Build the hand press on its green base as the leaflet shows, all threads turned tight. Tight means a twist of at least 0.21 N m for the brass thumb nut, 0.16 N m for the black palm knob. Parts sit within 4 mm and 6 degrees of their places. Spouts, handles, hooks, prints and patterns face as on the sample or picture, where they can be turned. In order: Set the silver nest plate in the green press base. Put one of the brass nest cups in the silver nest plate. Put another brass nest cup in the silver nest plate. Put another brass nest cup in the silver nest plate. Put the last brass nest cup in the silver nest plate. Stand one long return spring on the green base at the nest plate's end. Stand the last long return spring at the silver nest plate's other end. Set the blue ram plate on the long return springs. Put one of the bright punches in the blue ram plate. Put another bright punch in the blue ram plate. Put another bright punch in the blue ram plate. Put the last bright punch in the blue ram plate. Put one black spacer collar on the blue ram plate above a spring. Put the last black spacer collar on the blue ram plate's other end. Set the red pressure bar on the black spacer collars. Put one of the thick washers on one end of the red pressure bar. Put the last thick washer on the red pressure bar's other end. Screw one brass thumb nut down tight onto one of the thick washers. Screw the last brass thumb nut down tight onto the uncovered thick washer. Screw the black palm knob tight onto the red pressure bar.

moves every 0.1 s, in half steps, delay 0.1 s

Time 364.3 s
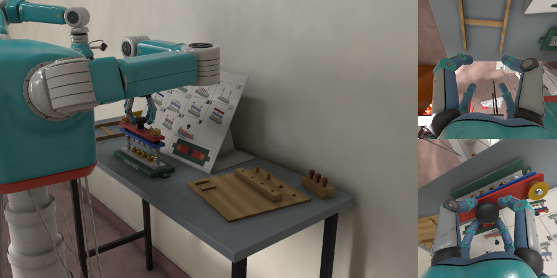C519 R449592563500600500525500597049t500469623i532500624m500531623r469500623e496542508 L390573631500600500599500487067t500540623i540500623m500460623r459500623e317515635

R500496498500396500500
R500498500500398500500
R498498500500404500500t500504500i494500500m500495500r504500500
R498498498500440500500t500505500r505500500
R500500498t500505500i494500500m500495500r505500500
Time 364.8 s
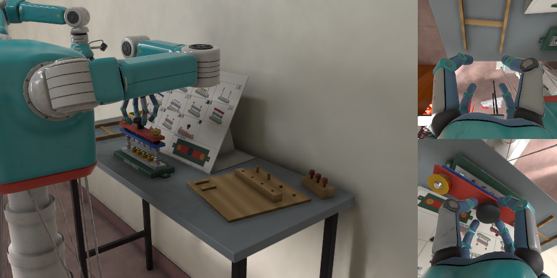C519 R449592563500600499444500583043t500472623i528500624m500528623r471500623e496542508 L390573631500600500599500487067t500540623i540500623m500460623r459500623e317515635

Rt500505500i493500499m500494500r505500500
R500498500500508500500t500505500i499500499m500495500r505500500
R500498500500546500500t500502499i495500498m500496499r503500499
R500498500502586500500t500507497i487500495m500489495r510500496
R500498500502602498500t500511494i480500492m500483492r515500493
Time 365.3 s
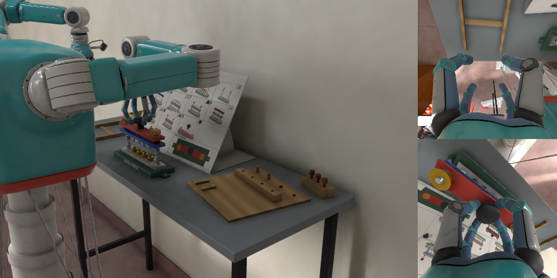C519 R449592563500600500473500596038t500474623i527500623m500525623r476500623e496542508 L390573631500600500599500487067t500540623i540500623m500460623r459500623e317515635

R500498500500604500500t500510496i484500494m500487494r511500495
R500498500500606500500t500510496i483500494m500487495r512500495
R500496500500608500500t500512496i482500493m500485494r514500495
R498496500500606500500t500513495i480500492m500483493r516500494
R498498500500606500500r516500493
